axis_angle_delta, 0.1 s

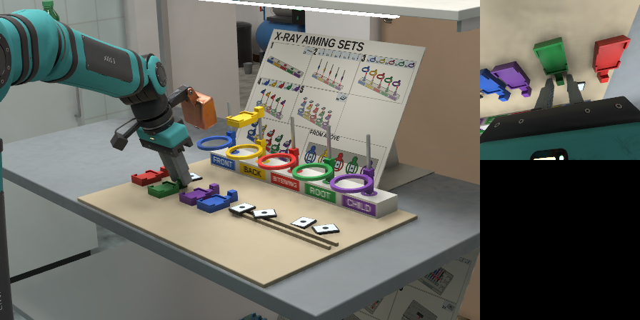R 489 496 32, 32 12 -94, -35 94 0, 25. Camera 92 -961 545, 32 90 -31, 94 -35 -4

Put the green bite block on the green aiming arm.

position: -2.1 -0.9 2.2; rotation: 0.40 -0.92 0.00 4.2; gripper: 4.5
